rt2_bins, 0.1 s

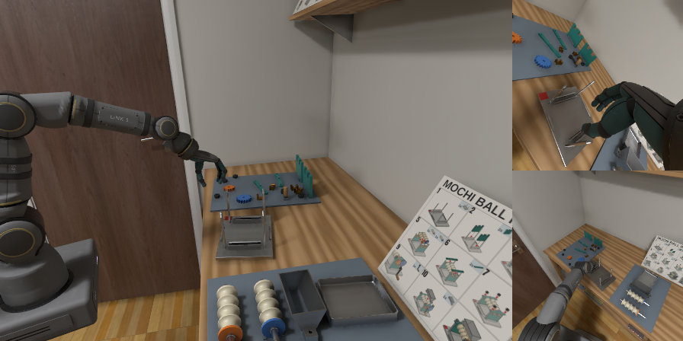R 534 62 1036, 5 -1 -100, 100 -2 5, 34, tips 13 15 105, 20 61 106, 5 62 105. Base. Camera 315 -755 1391, 38 85 -37, 90 -43 -5

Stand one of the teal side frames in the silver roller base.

0 134 127 125 128 128 128 183 128 129 128 128 127 128 128 128 128 128 128 128
